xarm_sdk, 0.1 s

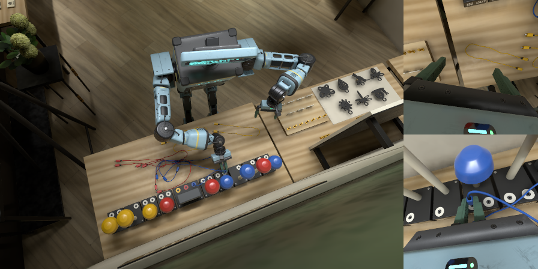R 624 -10 876, 76 9 -65, 12 -99 0, 13. L 385 300 1004, 19 -6 -98, -29 -96 0, 110. Base. Camera 835 -269 2208, -33 13 -94, 24 97 5
right.set_servo_cartesian([624.0, -9.9, 876.3, -179.9, -49.6, 6.5])
right.set_gripper_position(99)
left.set_servo_cartesian([385.3, 300.1, 1003.6, -179.8, -11.3, -17.1])
left.set_gripper_position(850)
base.move(0.0, 0.0, 0.0)

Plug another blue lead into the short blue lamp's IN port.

right.set_servo_cartesian([623.9, -10.3, 875.9, -179.8, -49.6, 6.5])
right.set_gripper_position(0)
left.set_servo_cartesian([385.3, 300.2, 1003.2, -179.9, -11.3, -17.1])
base.move(0.1, 0.0, 0.0)
